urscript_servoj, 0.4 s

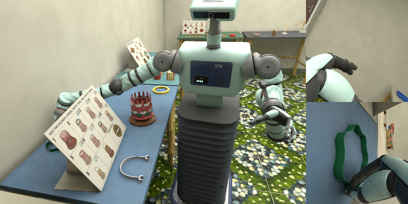R joints 19 58 34 38 99 -72 -93, 426 -747 16, 33 -45 -83, 80 60 0, 12, tips 18 35 104, 18 46 104, 3 73 105. L joints 22 18 -5 142 18 -86 130, 503 199 295, 80 -58 -15, -58 -81 -3, 81, tips 13 10 103, 18 -89 104, 3 -89 105. Torso joints 233. Base. Camera 1052 64 641, -83 -32 -46, -34 94 -5
servoj([0.3401, 1.0040, 0.5893, 0.6550, 1.7257, -1.2592, -1.6256]) # right
rq_move(217) # right
set_thumb([0.018, 0.035, 0.104]) # right
set_index([0.018, 0.046, 0.104]) # right
set_middle([0.003, 0.073, 0.105]) # right
servoj([0.3829, 0.3103, -0.0790, 2.4754, 0.3216, -1.4999, 2.2713]) # left
rq_move(0) # left
set_thumb([0.013, 0.010, 0.103]) # left
set_index([0.018, -0.089, 0.104]) # left
set_middle([0.003, -0.089, 0.105]) # left
set_torso([0.233])
set_base([0.000, 0.000, 0.0000])

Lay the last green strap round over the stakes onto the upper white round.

servoj([0.2073, 1.0232, 0.6045, 0.9097, 1.7301, -1.2784, -1.3991]) # right
rq_move(255) # right
set_thumb([0.019, 0.038, 0.103]) # right
set_index([0.017, 0.041, 0.103]) # right
set_middle([0.003, 0.074, 0.105]) # right
servoj([0.3818, 0.3107, -0.0782, 2.4771, 0.3226, -1.5001, 2.2714]) # left
set_base([0.000, 0.000, -0.0002])
